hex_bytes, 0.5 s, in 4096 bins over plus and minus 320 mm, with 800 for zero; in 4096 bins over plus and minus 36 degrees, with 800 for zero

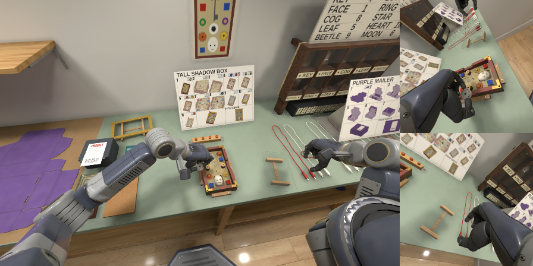R 391 476 299, 0 100 0, 3 0 100, 24, tips 15 19 124, 15 74 125, 7 43 74, -10 40 66, -21 39 59. L -1 540 312, 1 100 1, -88 1 -47, 14, tips 18 -27 106, 18 -66 108, 6 -45 64, -10 -42 58, -22 -41 52. Base. Camera 618, 0 74 68, 100 0 0

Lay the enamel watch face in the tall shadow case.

7FE802801800800800BFA80080080080080080080080080080080080080080080085D654878817816BAEFFF800800800800800800800800800800800800800800800800800800
